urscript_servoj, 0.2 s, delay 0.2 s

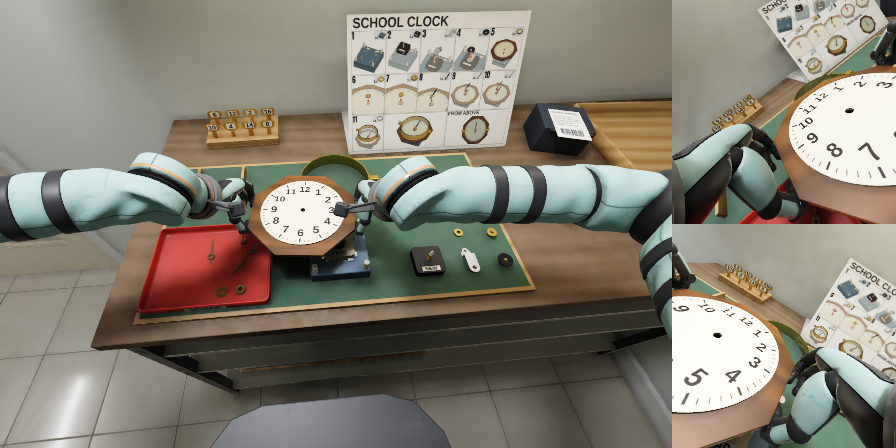R joints 71 53 -69 124 67 -92 127, 471 -75 81, -1 26 -97, 99 -10 -4, 18, tips 14 18 91, 14 60 92, 5 36 62. L joints 75 64 -75 121 66 -67 105, 488 114 82, -6 -25 -97, -99 10 4, 18, tips 14 -18 91, 14 -61 91, 5 -36 62. Torso joints 227. Base. Head -5 46. Camera 148 -7 520, 58 -6 -81, -8 -100 1
servoj([1.2389, 0.9236, -1.2002, 2.1596, 1.1708, -1.6017, 2.2215]) # right
rq_move(197) # right
set_thumb([0.014, 0.018, 0.091]) # right
set_index([0.014, 0.060, 0.092]) # right
set_middle([0.005, 0.036, 0.062]) # right
servoj([1.3173, 1.1139, -1.3152, 2.1139, 1.1504, -1.1771, 1.8278]) # left
rq_move(197) # left
set_thumb([0.014, -0.018, 0.091]) # left
set_index([0.014, -0.061, 0.091]) # left
set_middle([0.005, -0.036, 0.062]) # left
set_torso([0.227])
set_base([0.000, 0.000, 0.0000])
set_head([-0.0860, 0.8015])

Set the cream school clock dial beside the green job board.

servoj([1.3248, 0.7042, -1.2111, 1.8887, 1.1569, -1.5621, 2.1207]) # right
rq_move(200) # right
set_thumb([0.016, 0.018, 0.091]) # right
set_index([0.014, 0.060, 0.091]) # right
servoj([1.2845, 1.2209, -1.2932, 1.9966, 1.1872, -1.0224, 1.6203]) # left
set_thumb([0.016, -0.018, 0.090]) # left
set_index([0.014, -0.061, 0.092]) # left
set_base([0.000, 0.000, 0.0001])
